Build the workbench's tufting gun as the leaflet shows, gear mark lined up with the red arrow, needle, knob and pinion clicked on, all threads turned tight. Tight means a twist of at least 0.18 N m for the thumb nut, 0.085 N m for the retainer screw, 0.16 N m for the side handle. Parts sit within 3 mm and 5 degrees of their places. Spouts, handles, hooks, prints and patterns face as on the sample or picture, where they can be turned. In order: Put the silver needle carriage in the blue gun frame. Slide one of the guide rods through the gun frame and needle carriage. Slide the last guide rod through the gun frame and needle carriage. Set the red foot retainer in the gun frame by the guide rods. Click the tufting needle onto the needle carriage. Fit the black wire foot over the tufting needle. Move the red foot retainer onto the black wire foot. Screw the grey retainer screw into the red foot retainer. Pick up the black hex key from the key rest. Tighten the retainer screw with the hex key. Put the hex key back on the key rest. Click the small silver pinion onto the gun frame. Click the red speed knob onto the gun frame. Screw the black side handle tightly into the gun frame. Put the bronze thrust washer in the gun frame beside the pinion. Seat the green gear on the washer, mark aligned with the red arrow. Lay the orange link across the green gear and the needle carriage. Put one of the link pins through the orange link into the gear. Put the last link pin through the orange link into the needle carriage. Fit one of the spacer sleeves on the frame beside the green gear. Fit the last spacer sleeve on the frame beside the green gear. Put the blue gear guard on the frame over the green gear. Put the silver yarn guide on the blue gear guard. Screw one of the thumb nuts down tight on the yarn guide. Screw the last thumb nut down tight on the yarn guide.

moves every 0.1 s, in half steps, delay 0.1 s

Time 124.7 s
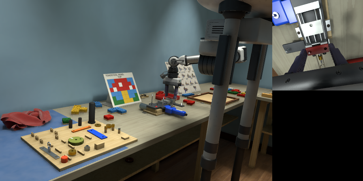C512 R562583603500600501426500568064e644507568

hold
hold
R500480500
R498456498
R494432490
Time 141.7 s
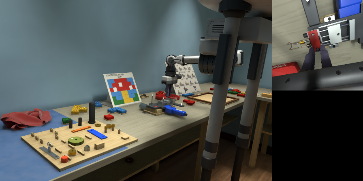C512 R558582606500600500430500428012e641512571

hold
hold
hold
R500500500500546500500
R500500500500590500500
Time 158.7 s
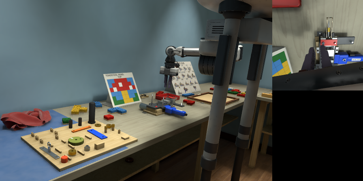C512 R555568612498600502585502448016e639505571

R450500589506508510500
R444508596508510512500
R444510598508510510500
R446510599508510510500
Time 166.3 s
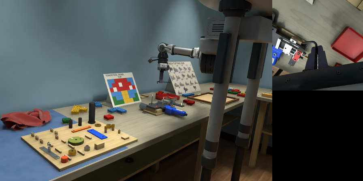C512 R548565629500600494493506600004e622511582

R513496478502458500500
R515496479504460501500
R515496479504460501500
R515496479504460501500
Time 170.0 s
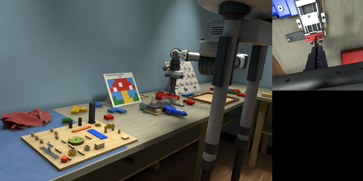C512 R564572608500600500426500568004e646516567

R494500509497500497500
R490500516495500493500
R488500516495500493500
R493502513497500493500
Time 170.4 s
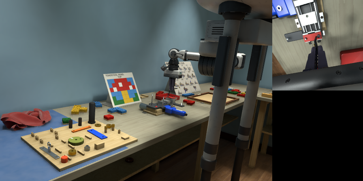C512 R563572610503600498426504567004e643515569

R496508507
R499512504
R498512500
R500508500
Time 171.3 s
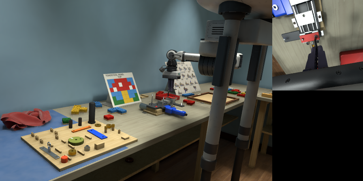C512 R562575611505600497426506567004e640515571

R503506497500516500500
R505506495498530500500
R506502493500538500500
R506500491500542500500e507508495
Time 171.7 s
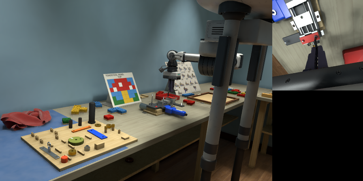C512 R563575610504600496437506577004e641516571

R504500491500542500500
R504500491498542500500
R504500491498542500500
R502500490498542500500
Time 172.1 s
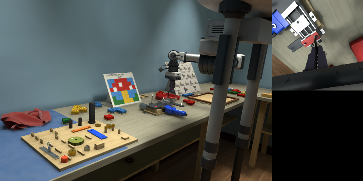C512 R564575609503600496461505592004e643517570

R502500490498542500500
R500500490500542500500
R500500490500542500500
R500500492500542500500
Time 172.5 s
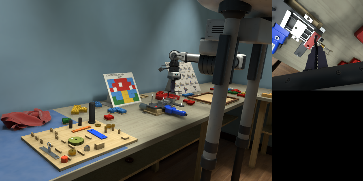C512 R564575607502600495489505599004e644516569

R500502492498542502500
R498502491498544502500
R498500491500544500500
R496500491500542500500
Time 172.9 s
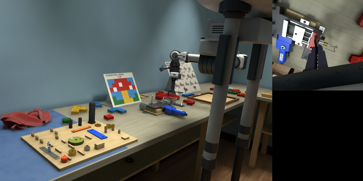C512 R564575605500600494517506598004e645517568

R496500491500542500500e505508497
R496502491500544502500
R496502491500544502500
R496500491498544502500
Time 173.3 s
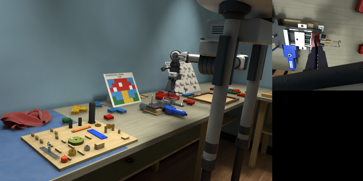C512 R564575604499600495544505590004e646517567

R493500492498544500500
R493500492500544500500
R493502492500544502500
R492502492500546502500
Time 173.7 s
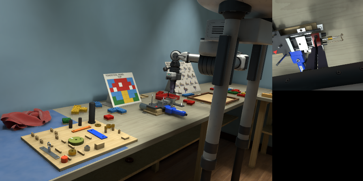C512 R563575602498600496567505574004e647517567

R491502494498546502500
R491502494500546500500
R491502494500544502500
R491502496500542502500e502506500
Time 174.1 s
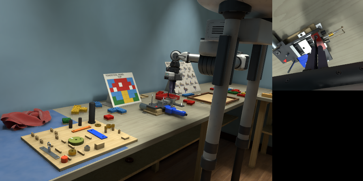C512 R562575601496600497586505551004e647516566

R493502496500530502500e500508500
Re500504500
hold
hold
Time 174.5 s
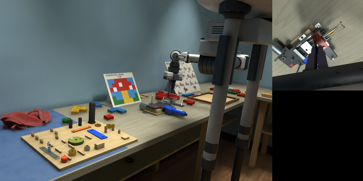C512 R561575601495600497592505538004e647517566

R494502499500518500500
R492502498500532500500
R490502498500540502500
R486502497500540502500
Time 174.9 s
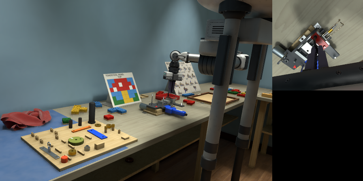C512 R560575601496600498596505526006e647516566

R484502497500540502500
R484502497500540502500
R482502498499542504500e495510505
R482502498499542504500
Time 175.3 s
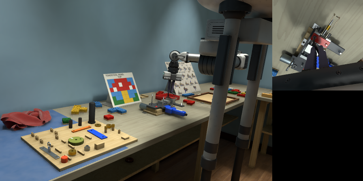C512 R559575600496600499600504501007e646516567

R482502500499542504500
R481502502501540504500
R481502502501540504500
R481502504501538504500
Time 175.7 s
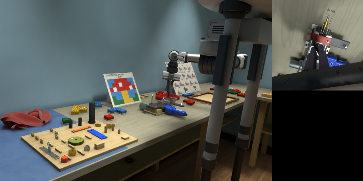C512 R558575600496600501597504476007e645516568

R483502504501526504500
hold
R487502503501506504500
hold
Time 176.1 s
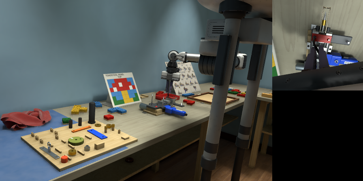C512 R557575600496600501593504463007e644516568

hold
R489502502501496504500
R491502502501488504500
R496502501501484504500
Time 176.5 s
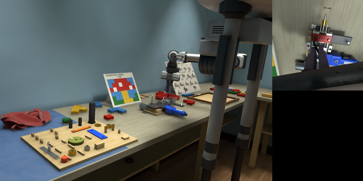C512 R557575600495600501594505466007e644516568

R498502502502482502500
R498502500502480502500
R500502500500478502500
R502502500500480502500
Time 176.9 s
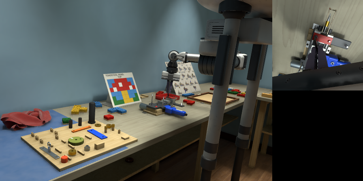C512 R557575600495600501598505480004e645516568

R502500500500484500500
R502496500500488500500
R500490500
R492490500
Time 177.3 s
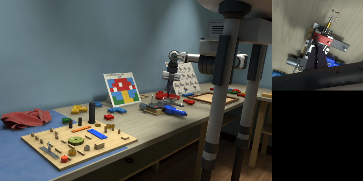C512 R558575600494600500599506490004e645516567

R485498501500498500500
R491508502
R504514501
R518512500
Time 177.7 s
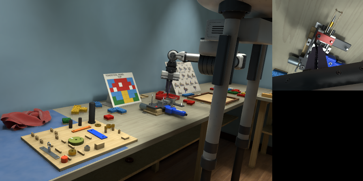C512 R556575600494600499599506491004e644516569

R527510498
R531514497
R529512496
R521496498
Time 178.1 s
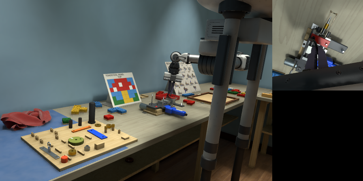C512 R560577600493600500599507491005e648517565

R515478499
R508470500
R506474499e503494497
R502484498
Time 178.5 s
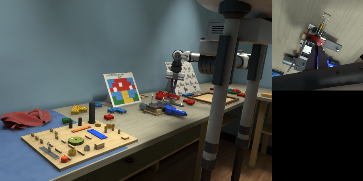C512 R563573600494600500599506491004e650515564

hold
hold
hold
R499480504
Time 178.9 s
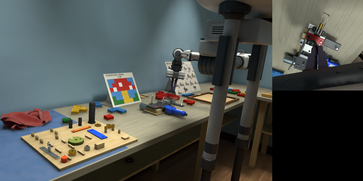C512 R563572599494600500599506491004e650515563

R496460509500502500500
R487454524502506502500
R475464540501510504500
R461482565501518504500
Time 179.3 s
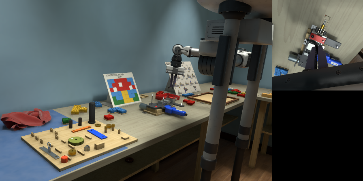C512 R562564603493600500599507488004e649512564

R449498585501524504500
R440508597503526507500
R437512601505526507500
R439512603505528507500
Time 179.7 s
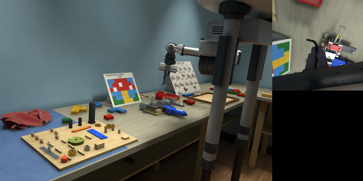C512 R551564620490599502596510473004e638511573

R438512605505528507500
R438512605505528507500
R438512605505528507500
R438512605507528506500
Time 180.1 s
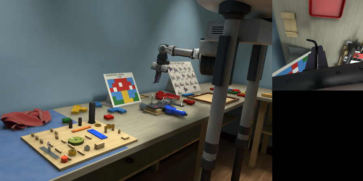C512 R539566641486599506588515455004e622513582

R439514603507528506500
R442520598507526506500
R448530589505524505500
R461552567505518503500
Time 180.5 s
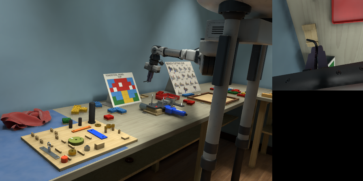C512 R527570661484598512578520440004e601514588

R476570546504512501500
R489576524504506501500
R496572509
R500554502
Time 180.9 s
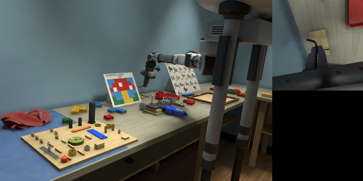C512 R523583670484598515573522435004e587521589

R500534500500500500500
R500516500
hold
hold
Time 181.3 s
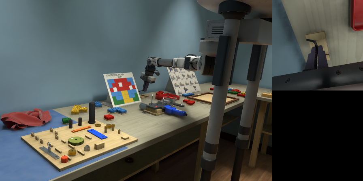C512 R523590670484598515573522435004e587525589

hold
R498514500
R496528501
R496534499
R500528500
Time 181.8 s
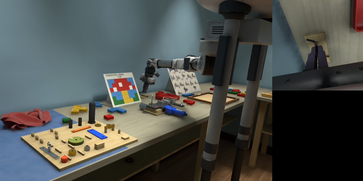C512 R522593670484598515573522435004e586526589

R502524498
R505522497
R505520497
R505516497
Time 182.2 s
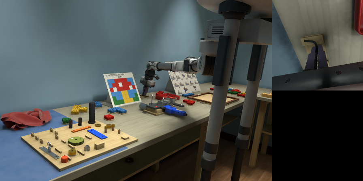C512 R523598669484598515573522435004e586529588

hold
hold
hold
R500506498498500498510
R500506498498500498508
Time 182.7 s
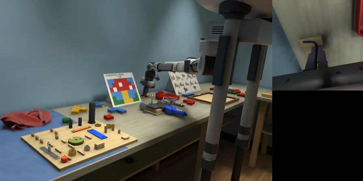C512 R523599669483597516573523435004e587530588

hold
hold
hold
hold
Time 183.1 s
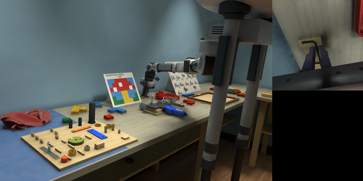C512 R523600669484598515573522435012e586530588

hold
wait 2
R500478500
R500454500
R502422500
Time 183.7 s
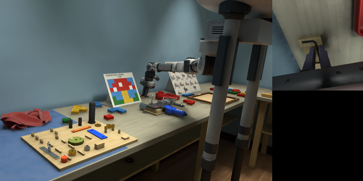C512 R523598669485598515573522435012e586529588

R502404500
R498392498500498500500
R497394493
R496410481500494500500
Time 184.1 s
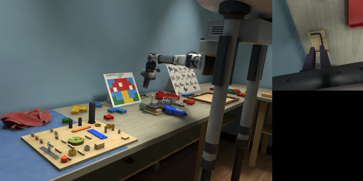C512 R523580669484598516573522435012e589520589

R492430463498490500514
R485456437498484500500e539486498
R479478416498478498500
R475494398498474498500
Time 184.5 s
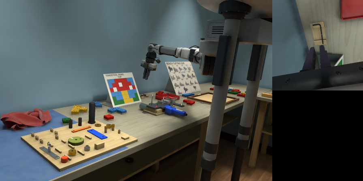C512 R521565662484598514577522440012e594513589

R473504390497472497500
R472508385497472497500
R472510383497472497500
R472510383498470498500
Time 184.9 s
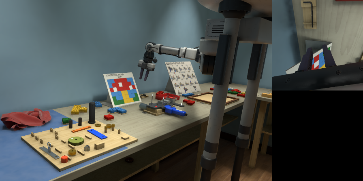C512 R516564640483598510587520455026e603513587

R472508385498470498500
R472508385497470495500
R472508385497472495500
R472508385498470498500
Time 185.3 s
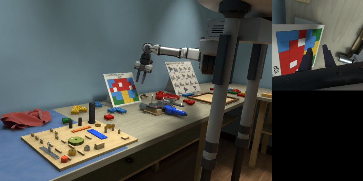C512 R510566617484598506595517474026e606513587

R473508388498470498500
R473508388499472496500
R472508385499472496500
R472506385498470498500e460508506
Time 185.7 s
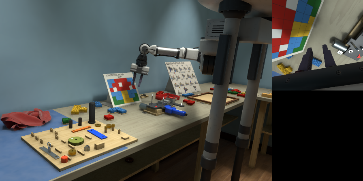C512 R504567594485599502599515494026e603512587

R473506388498470498500e458504505
R473506388498472498500e450500504
R473508388499472496500e440498503
R471506387501472496500e430498501
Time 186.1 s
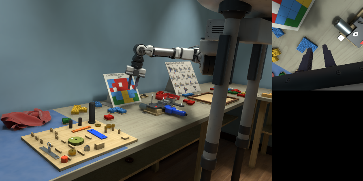C512 R498569570487599499598513514026e595512588

R473504388501470496500e426498500
R473508388500472498500
R473506390500472498500
R473510388500472498500
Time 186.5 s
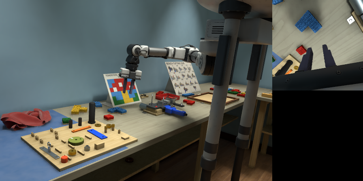C512 R492570547490599498593510534026e580512589

R473506388501470496500
R473506388501470496500
R473506388500472498500
R471506387500472498500
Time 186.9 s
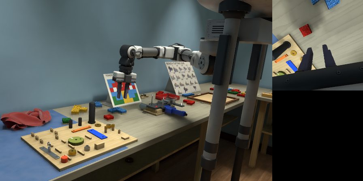C512 R487571524493600497585508553026e560511585

R471504389500472498500
R473504390500472498500
R473506388500472498500e405508438
R473506388502470498500e407510431
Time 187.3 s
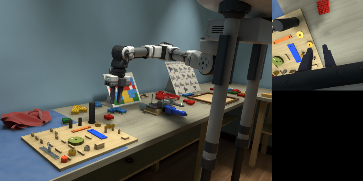C512 R481572501495600496573506568026e539511575

R471506387502470498500
R471504389502472498500
R473506390502472498500
R473506390502472498500
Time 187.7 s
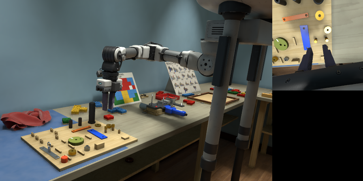C512 R475574478498600498557503582026e520512559

R473506390502472500500
R473506388500472500500
R473506390500472500500
R475508400502474500500
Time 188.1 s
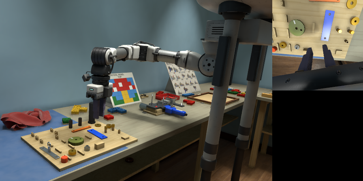C512 R469575456499600499540501592026e506512539

R477514415502478500500
R485528439500484500500
R490540463500490500500
R496538483
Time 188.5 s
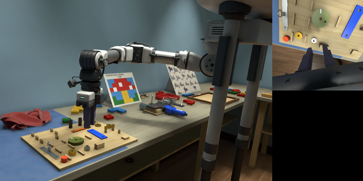C512 R465578438500600500524500597026e500514522

R497526493
R500514500
hold
hold
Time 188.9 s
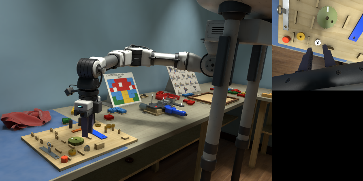C512 R464584436500600501523500597026e499517519

hold
R500518500
R500536500500498500500
R500546500
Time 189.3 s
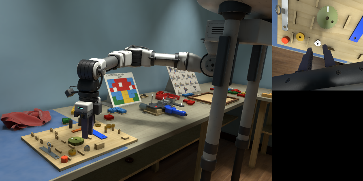C512 R464587436499600500523500597026e499517519

R500544500
R500534500
R500524500
hold
